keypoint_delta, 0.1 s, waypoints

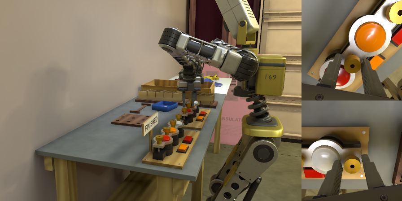R 256 328 1539, 0 100 0, 10 0 99, 34. L 194 329 1358, 0 100 0, 99 0 10, 35. Base. Camera 417, 0 22 97, 100 0 0

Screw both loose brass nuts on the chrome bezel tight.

R501500500508501496491501505 L500500501498500508501500490 B500500500
